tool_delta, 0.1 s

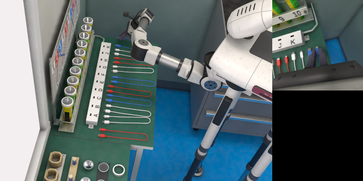R 85 1458 1692, -57 82 7, 12 0 99, 11. Base. Camera 2285, 9 75 66, 99 -12 0

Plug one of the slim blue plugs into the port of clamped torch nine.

R504501496503499495489 B500500500
